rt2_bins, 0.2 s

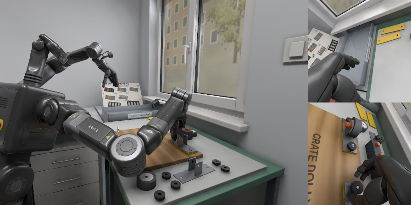R 441 -540 60, 0 0 -100, 90 43 0, 37, tips 14 19 125, 24 70 126, 6 72 125, -10 42 57, -22 41 52. L 497 -86 278, 0 0 -100, -100 0 0, 96, tips 15 12 123, 21 -106 124, 4 -106 125, -13 -107 122, -28 -104 102. Base. Camera -258 -816 335, 86 48 -15, 49 -87 2

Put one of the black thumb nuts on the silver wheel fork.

0 132 129 127 128 128 128 72 128 118 128 128 137 129 128 138 129 128 127 130 129 127 129 128 128 128 128 128 128 0 128 128 128 128 128 128 128 128 128 128 128 128 128 128 128 128 128 128
